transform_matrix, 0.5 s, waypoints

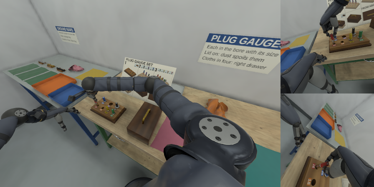R 663 -123 994, 5 -16 -99, 99 10 3, 1, tips 15 36 124, 16 60 125, 7 45 63, -10 42 56, -22 42 51. L 638 48 944, -24 -23 -94, -62 78 -3, 96, tips 15 12 123, 21 -106 124, 4 -106 125, -13 -107 122, -28 -104 102. Base. Head -41 41. Camera 114 -55 1452, 56 -50 -66, -66 -75 0
right matrix: -0.095 0.994 0.046 0.663 0.982 0.101 -0.162 -0.123 -0.166 0.030 -0.986 0.994; gripper: 0.001; thumb: 0.015 0.036 0.124; index: 0.016 0.060 0.125; middle: 0.007 0.045 0.063; ring: -0.010 0.042 0.056; little: -0.022 0.042 0.051
left matrix: -0.743 -0.624 -0.240 0.638 -0.583 0.781 -0.227 0.048 0.329 -0.029 -0.944 0.944; gripper: 0.096; thumb: 0.015 0.012 0.123; index: 0.021 -0.106 0.124; middle: 0.004 -0.106 0.125; ring: -0.013 -0.107 0.122; little: -0.028 -0.104 0.102
base: 0.000 0.000 0.000
head: -0.722 0.723

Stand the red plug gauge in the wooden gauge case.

right matrix: -0.087 0.993 0.083 0.661 0.982 0.099 -0.158 -0.126 -0.165 0.068 -0.984 0.991; gripper: 0.000; thumb: 0.016 0.049 0.120; index: 0.018 0.047 0.121; ring: -0.011 0.042 0.057
left matrix: -0.743 -0.624 -0.240 0.637 -0.583 0.781 -0.227 0.048 0.329 -0.029 -0.944 0.944
